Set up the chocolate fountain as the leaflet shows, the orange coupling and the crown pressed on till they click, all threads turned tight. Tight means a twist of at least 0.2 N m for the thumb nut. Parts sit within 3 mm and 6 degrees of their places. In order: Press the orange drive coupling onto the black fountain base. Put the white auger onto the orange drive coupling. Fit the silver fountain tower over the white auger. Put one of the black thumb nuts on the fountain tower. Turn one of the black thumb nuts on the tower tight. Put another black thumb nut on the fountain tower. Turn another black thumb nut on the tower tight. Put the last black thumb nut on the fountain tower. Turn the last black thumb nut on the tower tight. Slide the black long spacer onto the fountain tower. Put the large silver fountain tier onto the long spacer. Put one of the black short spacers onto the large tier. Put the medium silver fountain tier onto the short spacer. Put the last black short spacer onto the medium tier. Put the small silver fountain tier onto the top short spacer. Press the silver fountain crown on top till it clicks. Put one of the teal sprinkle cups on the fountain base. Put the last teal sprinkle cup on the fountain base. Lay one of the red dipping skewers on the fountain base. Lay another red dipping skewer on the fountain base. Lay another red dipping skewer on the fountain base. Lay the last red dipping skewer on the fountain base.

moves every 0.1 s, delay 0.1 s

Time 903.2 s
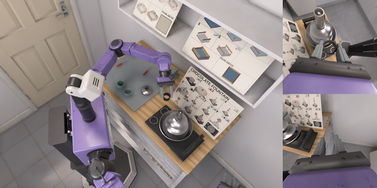C558 R609771299539553575589500454031e504740249 L539760404511576436402499483043e465739484

L538474444499490499500
L531485455500492499500
L520501472500495499500
L511512487
L504517496
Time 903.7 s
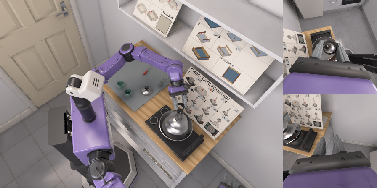C558 R609771299539553575589500454031e504740249 L554751382518576438404499471043e481732468

L501516500
L501511501
hold
hold
hold
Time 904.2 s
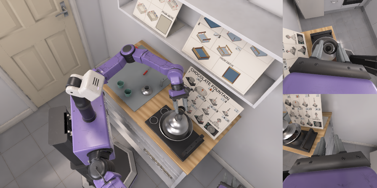C558 R609771299539553575589500454031e504740249 L555756381519576438405500470043e482734468

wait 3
L499500500
hold
L499501500
L499503500
L499504500
L500505500
